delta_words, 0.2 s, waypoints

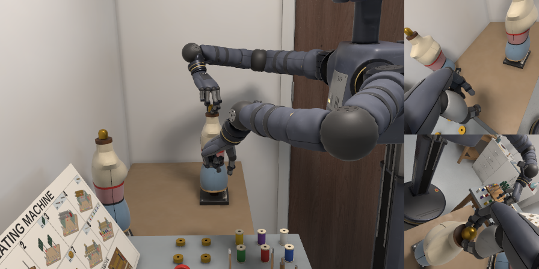R 23 325 1387, 0 100 0, 51 0 -86, 23, tips 15 28 124, 24 66 126, 6 65 125, -10 40 66, -21 39 59. L 48 418 1029, 15 97 21, 81 0 -59, 10, tips 14 -29 124, 15 -65 126, 6 -44 74, -10 -40 66, -21 -39 60. Base. Camera 680, -1 29 96, 100 3 0

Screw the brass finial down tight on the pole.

R right 1 away 1 tipaway 1 cw 15 close 18t501512497i499494498m500495498r500500497l500500498 L right 0 close 1t500500500i500500500m500500500r500500500l499500499 B500500500
